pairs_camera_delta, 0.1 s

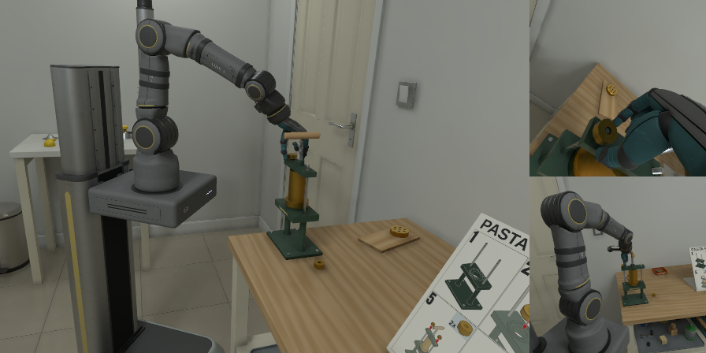R 83 -55 1037, -5 95 30, 99 0 16, 21, tips 13 16 105, 13 62 106, 6 36 62. Base. Camera 503, 5 -95 -30

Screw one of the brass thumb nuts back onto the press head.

position x=+7 y=-1 z=+6 grip=-1 thumb thumb_x=+0 thumb_y=+0 thumb_z=+0 index index_x=+0 index_y=+0 index_z=+0 middle middle_x=+0 middle_y=+0 middle_z=+0 | base forward=+0 left=+0 turn_left=+0.0
